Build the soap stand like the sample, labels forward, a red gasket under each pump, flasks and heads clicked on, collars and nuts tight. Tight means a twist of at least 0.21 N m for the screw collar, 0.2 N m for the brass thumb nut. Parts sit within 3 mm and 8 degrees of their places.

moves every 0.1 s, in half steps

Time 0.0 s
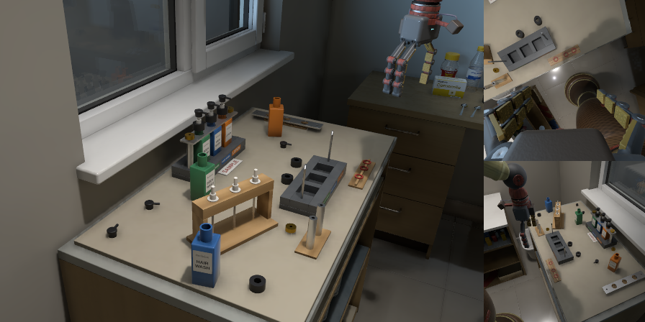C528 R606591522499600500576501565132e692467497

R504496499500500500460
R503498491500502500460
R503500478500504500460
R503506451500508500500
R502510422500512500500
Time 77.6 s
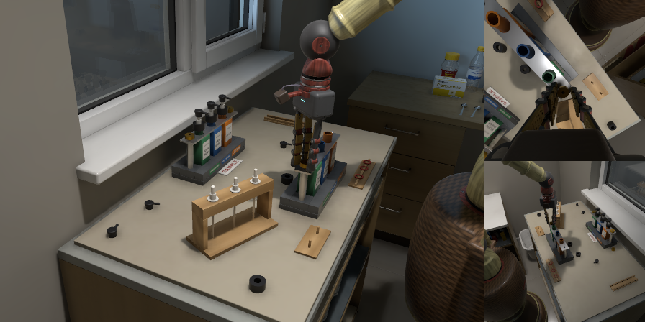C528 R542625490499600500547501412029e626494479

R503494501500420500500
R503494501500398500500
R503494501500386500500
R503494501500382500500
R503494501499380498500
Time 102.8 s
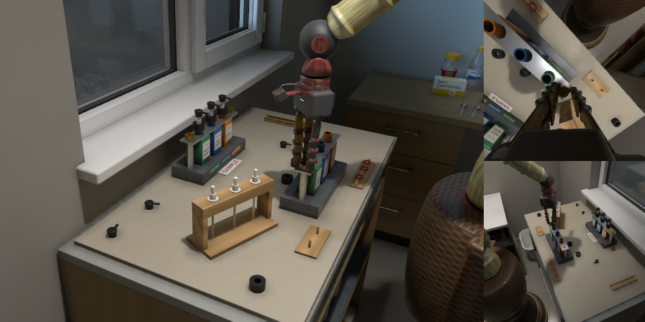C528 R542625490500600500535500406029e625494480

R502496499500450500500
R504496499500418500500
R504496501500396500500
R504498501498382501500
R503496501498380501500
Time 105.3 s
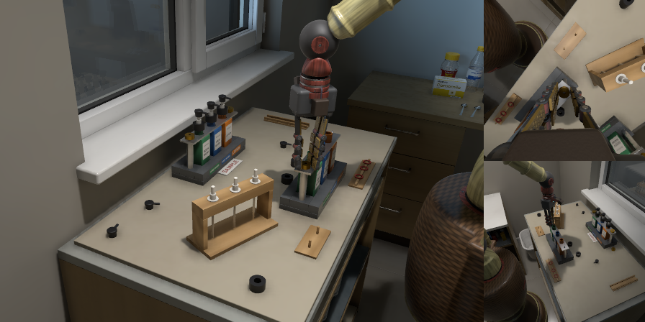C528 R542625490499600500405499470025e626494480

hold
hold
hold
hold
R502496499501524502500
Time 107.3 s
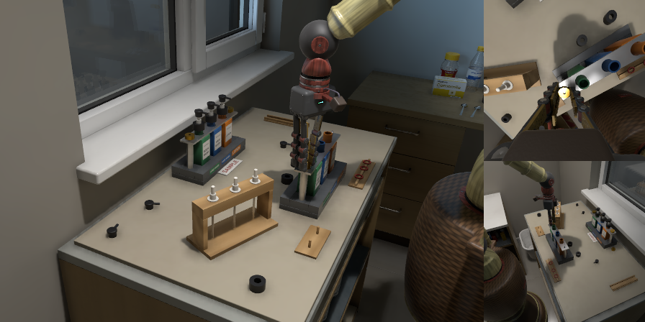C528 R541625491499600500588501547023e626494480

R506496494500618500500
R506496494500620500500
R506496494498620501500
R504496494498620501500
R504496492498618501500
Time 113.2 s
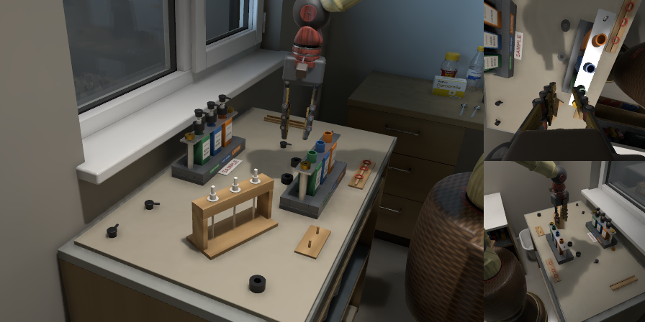C528 R536614511494600495598505480036e627493485

R466512627492534509500
R467512624492534509500
R467512624492534509500
R468512626492534509500
R466512627490534508500
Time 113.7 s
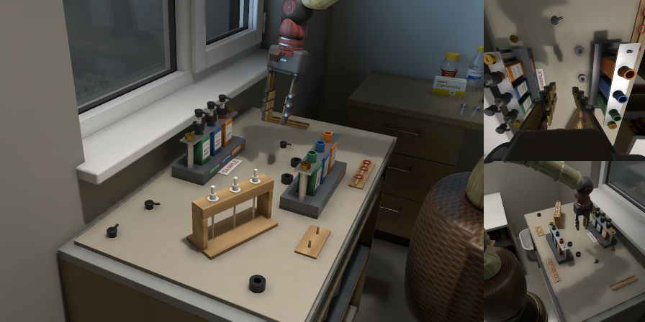C528 R527617541486598490588508454036e616499500

R466512627490534508500
R464512628490534508500
R465512625489534506500
R464516623487534506500
R461524620487532506500
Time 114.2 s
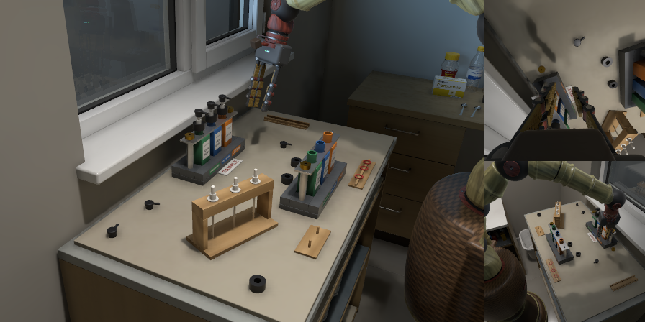C528 R517622576476596483568504427036e605511521

R458550604489530506500
R453574581491526505500
R457590543492518502500
R464588514497510503500
R477568495
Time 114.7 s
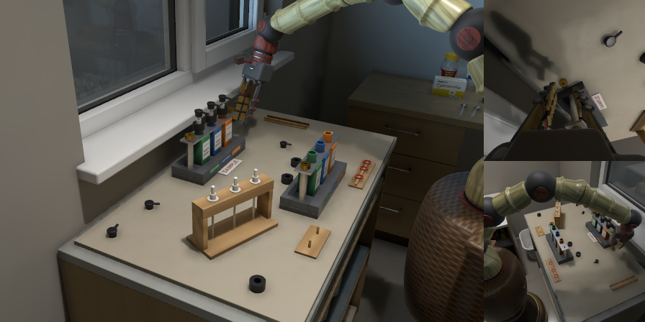C528 R506642591472594480556499417036e594530537

R486542490
R495520491
R499512496
R501504497
hold
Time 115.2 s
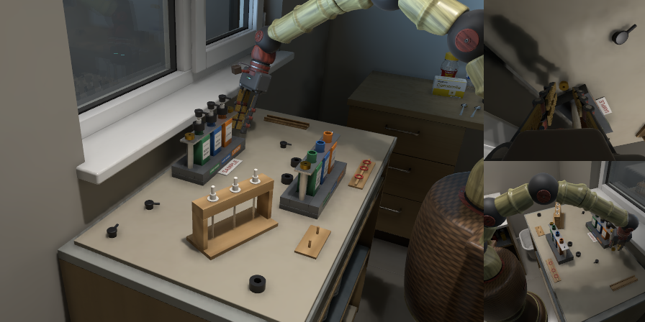C528 R505647590471594481555500417036e592534538

hold
R502496499
hold
hold
R500506500
R497514499
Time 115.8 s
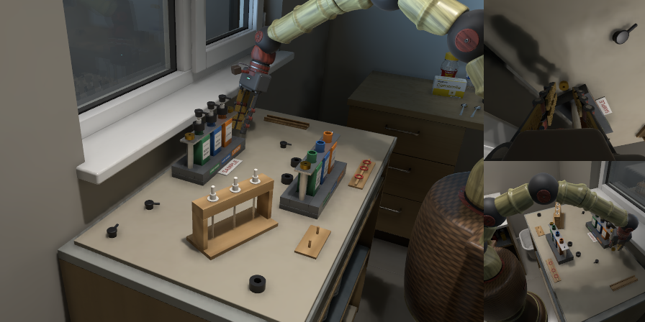C528 R504647590471594481555500417036e592534538

R494526496
R492528494500500500478
R496522493
R499510496
hold
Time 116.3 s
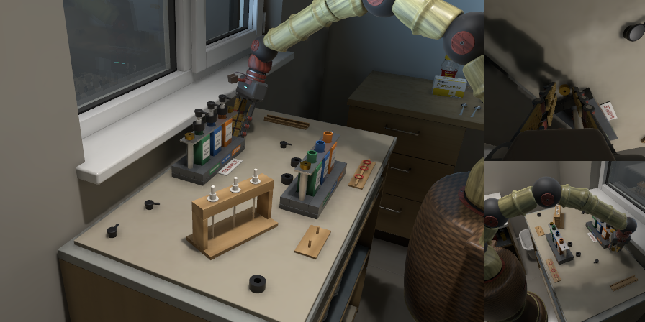C528 R502653589471594481555500417036e589538539

hold
hold
hold
hold
hold
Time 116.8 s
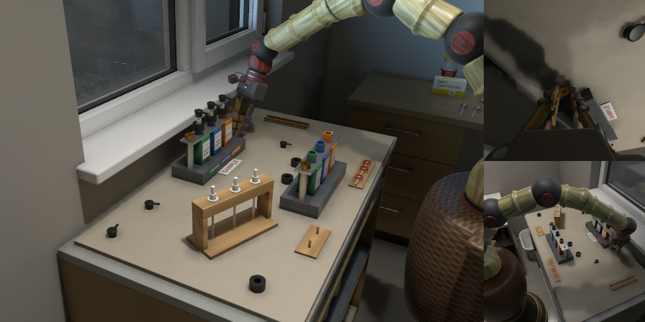C528 R502654589471594481555500417023e589538539

R507482502
R516464503
R535436497
R558420485500498500500
R582418463500496500500
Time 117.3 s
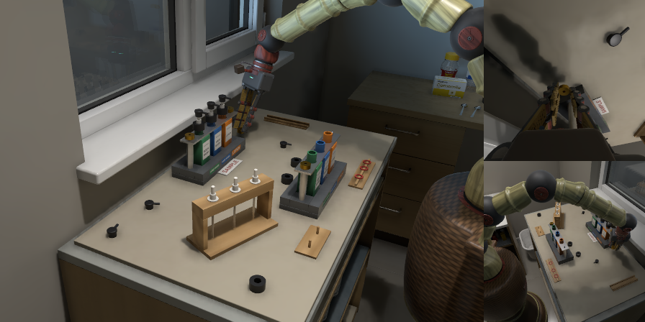C528 R508643588471594481556501417023e595529536

R598428441
R605436428497496499500
R605438428497494499500
R605438430
R605440430497494497500
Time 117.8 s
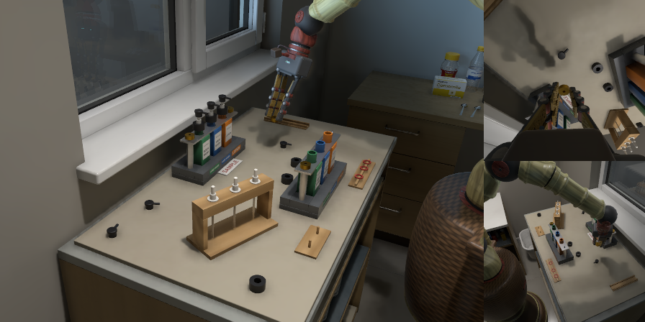C528 R534627572470594481558502419023e615507520

R605438428499494496500
R607438427499494496500
R607436427497494499500
R604438430497494499500
R593446438
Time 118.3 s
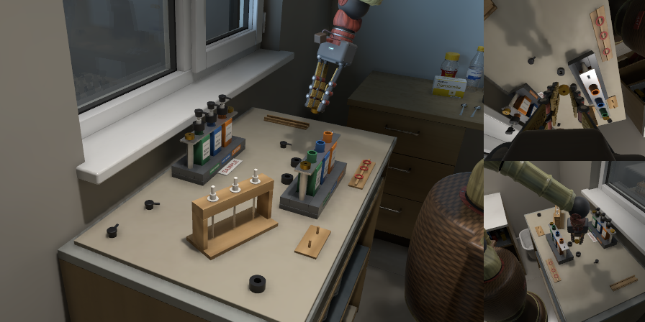C528 R560612553471594479562501421023e637493499

R579458447499496498500
R553486464
R531512479
R513524494497498497500
R504518501
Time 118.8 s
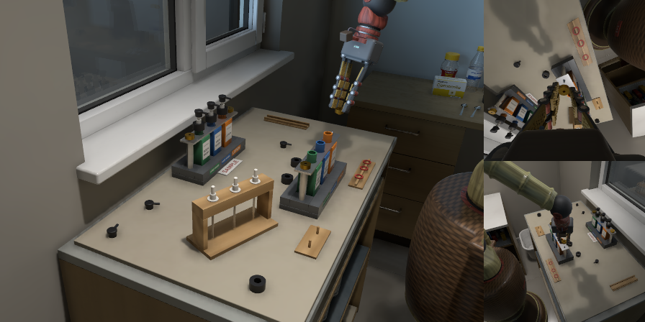C528 R572610545473594478563500422023e645490491

Re492494509
R505498496
hold
hold
hold
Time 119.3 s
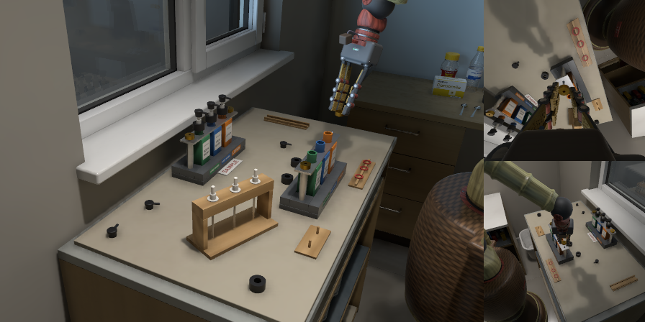C528 R572612544473594478563500423023e645490491

hold
hold
hold
hold
R499506496
R494516494
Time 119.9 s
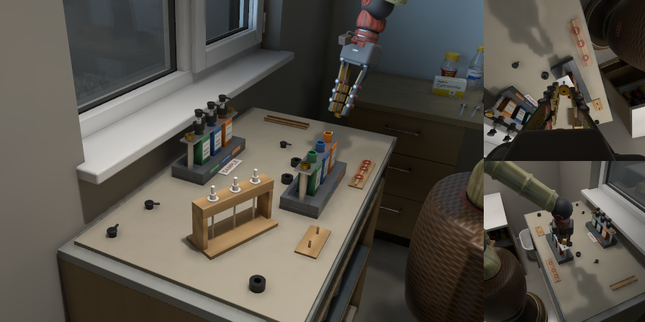C528 R571613544473594478563500423023e645490491

R487530487501500502500
R484536484
R489534487
R493524492
R499514496
